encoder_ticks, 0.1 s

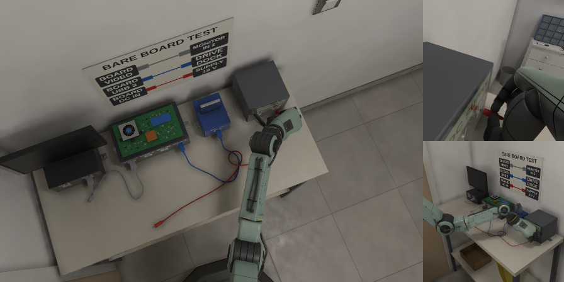R joints 26 32 74 -24 -65 67, 731 -383 40, 42 -2 -91, 10 -99 7, 0, tips 22 43 129, 25 66 132, 8 54 76, -13 52 68. Torso joints 605. Camera 354 -27 1418, 25 -7 -97, -28 -96 0
2347,2411,2890,1773,1304,2813,0,22,43,129,25,66,132,8,54,76,-13,52,68,605

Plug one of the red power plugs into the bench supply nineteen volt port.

2350,2403,2903,1776,1301,2808,0,25,56,122,28,52,123,8,53,75,-13,52,68,605
